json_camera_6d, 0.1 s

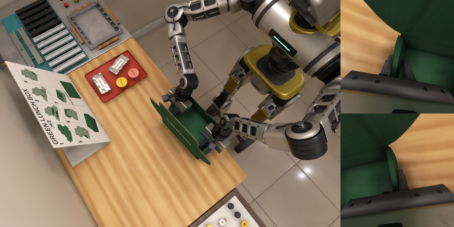R 4 -1 1086, -34 59 73, -66 -70 27, 9. L 147 156 1019, -36 60 72, -65 -71 26, 26. Base. Camera 1038, 0 -36 -93
{"right": {"position": [0.004, -0.001, 1.086], "rotation": [-0.675, 0.390, -0.626, -0.657, -0.704, 0.269], "gripper": 0.009}, "left": {"position": [0.147, 0.156, 1.019], "rotation": [-0.666, 0.373, -0.646, -0.653, -0.710, 0.263], "gripper": 0.026}, "base": [0.000, 0.000, 0.000]}

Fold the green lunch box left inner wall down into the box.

{"right": {"position": [0.005, 0.001, 1.095], "rotation": [-0.666, 0.365, -0.650, -0.650, -0.711, 0.267], "gripper": 0.007}, "left": {"position": [0.150, 0.159, 1.017], "rotation": [-0.673, 0.364, -0.644, -0.647, -0.712, 0.274], "gripper": 0.016}, "base": [0.000, 0.000, 0.000]}
